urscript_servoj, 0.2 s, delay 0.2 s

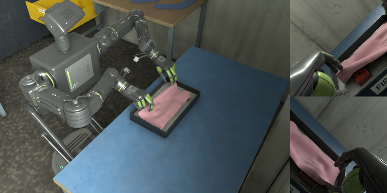R joints 100 8 -98 120 -144 98 -79, 443 66 77, 42 -1 -91, 89 16 42, 44, tips 15 15 124, 24 75 126, 6 74 125, -10 40 65, -21 39 59. L joints 57 94 -57 141 40 -46 57, 427 303 77, 42 0 -91, -89 19 -41, 45, tips 15 -16 124, 25 -75 126, 6 -77 125, -10 -40 64, -21 -40 58. Torso joints 302. Base. Camera 945 -641 983, -42 59 -69, 82 58 0
servoj([1.7428, 0.1392, -1.7024, 2.0967, -2.5116, 1.7093, -1.3727]) # right
rq_move(137) # right
set_thumb([0.015, 0.015, 0.124]) # right
set_index([0.024, 0.075, 0.126]) # right
set_middle([0.006, 0.074, 0.125]) # right
set_ring([-0.010, 0.040, 0.065]) # right
set_little([-0.021, 0.039, 0.059]) # right
servoj([0.9921, 1.6466, -0.9960, 2.4590, 0.7007, -0.8082, 0.9970]) # left
rq_move(135) # left
set_thumb([0.015, -0.016, 0.124]) # left
set_index([0.025, -0.075, 0.126]) # left
set_middle([0.006, -0.077, 0.125]) # left
set_ring([-0.010, -0.040, 0.064]) # left
set_little([-0.021, -0.040, 0.058]) # left
set_torso([0.302])
set_base([0.000, 0.000, 0.0000])

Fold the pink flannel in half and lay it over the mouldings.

servoj([1.8726, 0.1301, -1.6645, 2.1605, -2.3346, 1.7285, -1.3116]) # right
rq_move(122) # right
set_thumb([0.015, 0.014, 0.124]) # right
set_index([0.024, 0.079, 0.126]) # right
set_middle([0.006, 0.079, 0.125]) # right
servoj([1.0376, 1.7588, -0.8997, 2.5095, 0.9424, -0.8189, 0.8961]) # left
rq_move(122) # left
set_thumb([0.015, -0.014, 0.124]) # left
set_index([0.024, -0.079, 0.125]) # left
set_middle([0.006, -0.079, 0.125]) # left
set_ring([-0.010, -0.040, 0.065]) # left
set_little([-0.021, -0.040, 0.059]) # left
set_base([0.000, 0.000, -0.0001])
